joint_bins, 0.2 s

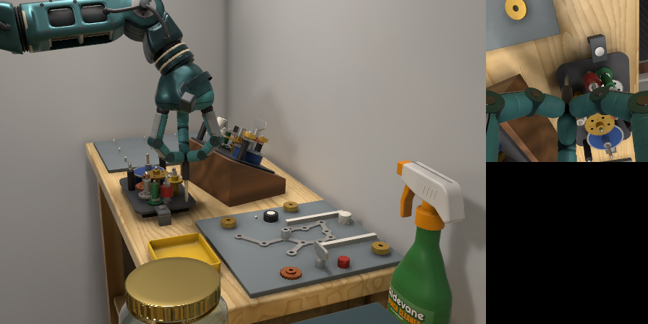R joints 39 -2 97 -28 -66 -133, 313 -249 90, 0 0 -100, -15 99 0, 7, tips 0 -12 136, 10 6 136, -10 6 136. Torso joints 840. Base. Camera -384 -744 379, 83 46 -32, 49 -87 1

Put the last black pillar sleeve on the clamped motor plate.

128 128 124 127 131 130 0 128 128 128 128 128 128 128 128 128 128 128 128 128
